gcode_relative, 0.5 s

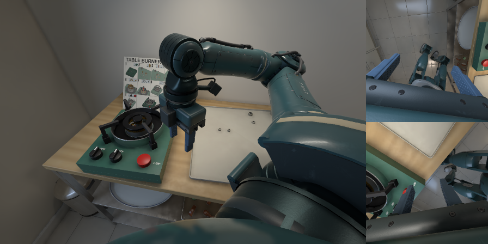R 288 -217 1060, 1 1 -100, -100 3 -1, 55. L 309 251 1210, 0 0 -100, 34 -94 0, 110. Base. Head -41 40. Camera 93 -56 1332, 58 -50 -64, -65 -76 0

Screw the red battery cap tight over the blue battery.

T1 G91 G1 X-0.9 Y-0.7 Z0.3
